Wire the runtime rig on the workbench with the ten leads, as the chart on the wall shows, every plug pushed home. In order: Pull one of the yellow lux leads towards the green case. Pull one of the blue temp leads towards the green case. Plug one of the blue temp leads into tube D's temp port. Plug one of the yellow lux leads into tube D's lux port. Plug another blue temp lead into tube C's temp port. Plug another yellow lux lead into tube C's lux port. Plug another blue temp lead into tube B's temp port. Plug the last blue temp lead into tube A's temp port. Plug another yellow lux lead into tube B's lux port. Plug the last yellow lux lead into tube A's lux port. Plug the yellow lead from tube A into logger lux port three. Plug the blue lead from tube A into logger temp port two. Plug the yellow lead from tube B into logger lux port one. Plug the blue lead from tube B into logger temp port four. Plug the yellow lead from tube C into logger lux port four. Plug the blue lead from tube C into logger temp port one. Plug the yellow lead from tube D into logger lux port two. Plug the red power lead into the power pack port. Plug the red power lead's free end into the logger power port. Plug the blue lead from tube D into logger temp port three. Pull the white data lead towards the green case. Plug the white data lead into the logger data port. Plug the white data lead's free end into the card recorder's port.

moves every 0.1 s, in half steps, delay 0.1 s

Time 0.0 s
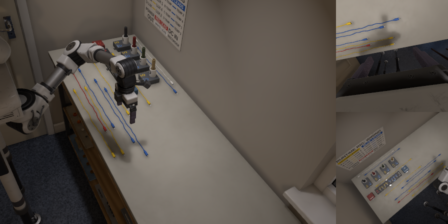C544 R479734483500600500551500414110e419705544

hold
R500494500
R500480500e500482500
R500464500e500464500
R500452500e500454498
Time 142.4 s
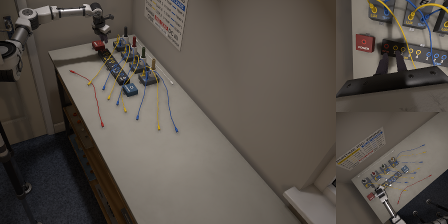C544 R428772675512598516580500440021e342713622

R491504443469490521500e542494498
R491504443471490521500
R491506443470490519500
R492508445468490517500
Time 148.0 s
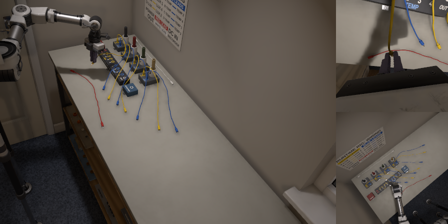C544 R419774626492599491578500437010e334708620

R508502541525514478500e459498494
R508502541525516476500
R511502543524516474500
R511504543522514474500
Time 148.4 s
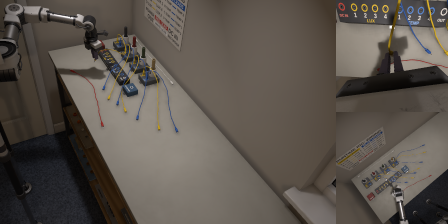C544 R421774636510599510570500428011e326707619

R513504545522514474500
R515504546522516474500e461524494
R519506548522516472500e463528494
R524506549522514472500
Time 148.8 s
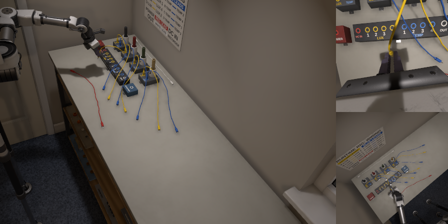C544 R424775645530592523561500421011e317712618

R532508550520514473500
R542512550518514473500
R549520545513510478500
R552526537508506487500e532534511
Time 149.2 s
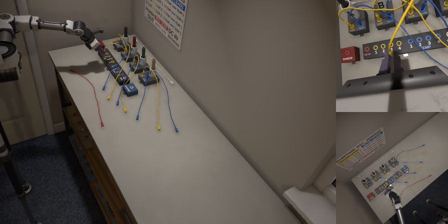C544 R431777656551580531552500414011e313722618

R538528523
R518526509
R504516501
R500506500
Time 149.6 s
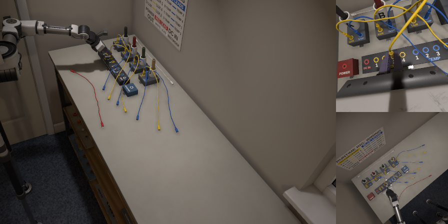C544 R439782661557575533549501413011e318728620

hold
hold
R498506500500500498500
R498510502
R498512502
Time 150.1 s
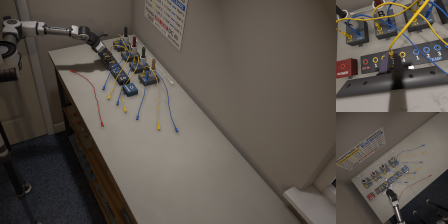C544 R439783661557575533550500413011e318729620

R500510500
R500508500
R500506500
R500508500
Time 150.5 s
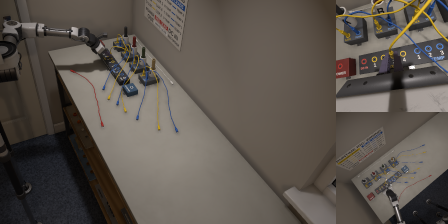C544 R439786662557575533550500413011e318731620

R500508500
R500508500
R500506500498500500500
hold
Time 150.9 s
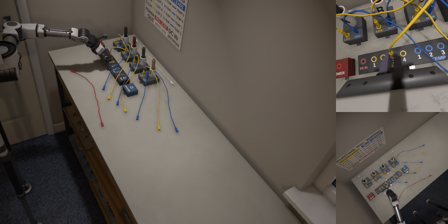C544 R439787662558575533550500413011e318732620

hold
R500514500
R498524498
R498528498498500502500
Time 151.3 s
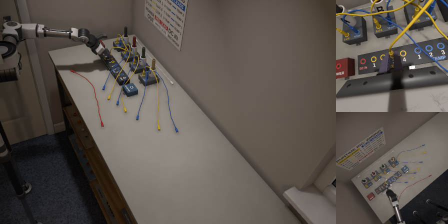C544 R439787662558575532549499413011e318732619

R498530498499500504500
R498530498
R500520500
R498514498e509492503
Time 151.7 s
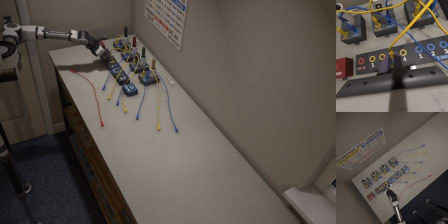C544 R439789661559574533549500413011e317734619

R500508500e507484503
R500504500e507488503
R500500500
hold
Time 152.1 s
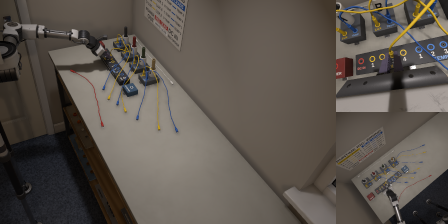C544 R439789662558575533549500413011e318732620

hold
R498500500500500500511
hold
hold
hold
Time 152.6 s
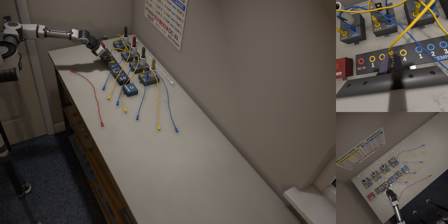C544 R439789662558575532549500413011e318732620

hold
hold
hold
hold
R487482492
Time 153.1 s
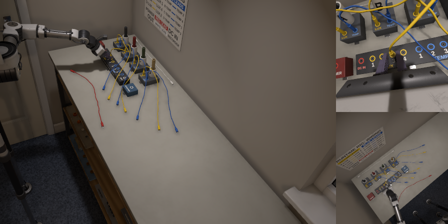C544 R439789662557575532549500413022e318732620

R473464482498498502500
R460452476495494509500
R455450472490490516500
R461460470485486521500e502436498
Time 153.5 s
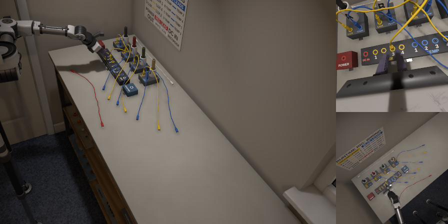C544 R432781658553578533552500415022e314727618

R471474468482482525500
R484488464480480527500
R496498460478478526500
R504502461478480526500
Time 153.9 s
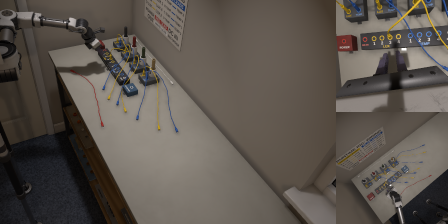C544 R427776650533590527563500423022e317715619

R506502463478480526500
R507504465475480524500
R509504466475480522500
R509504468475480520500e559492505
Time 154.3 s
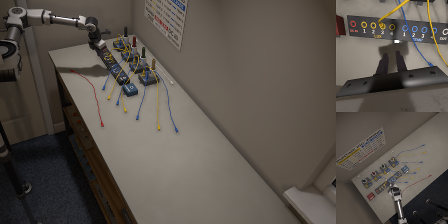C544 R428777642513598514575500433022e329712621

R509506468475480520500
R509506468473480520500
R511506468472480518500
R512506470472482516500
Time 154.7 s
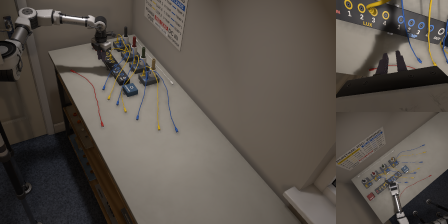C544 R430778635497600495584500446022e341712621

R510506470472480516500
R510506470470480515500
R512506472470480513500
R512508470470480513500
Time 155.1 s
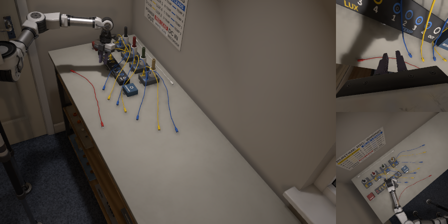C544 R432779629488595472591500459022e351716622

R512508470471480510500e528522498
R511510468469482509500
R509510468469480509500
R511514466469480509500
